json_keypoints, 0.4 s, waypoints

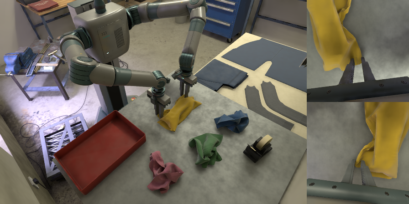R 616 -95 14, 0 0 -100, 100 1 0, 21. L 620 120 14, 1 0 -100, -100 -1 -1, 24. Base. Camera 1134 -585 887, -51 45 -73, 70 71 -5
{"right": {"points": [615.5, -94.5, 134.5, 595.5, -95.1, 14.4, 636.2, -94.5, 14.5]}, "left": {"points": [619.1, 120.4, 134.5, 598.2, 120.2, 14.3, 641.8, 120.7, 14.6]}, "base": [0.0, 0.0, 0.000]}

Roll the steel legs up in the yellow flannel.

{"right": {"points": [615.3, -95.3, 131.1, 597.9, -95.8, 11.0, 633.7, -95.3, 11.1]}, "left": {"points": [619.0, 120.6, 131.9, 601.5, 120.4, 11.8, 638.3, 120.9, 12.0]}, "base": [0.2, 0.0, 0.000]}
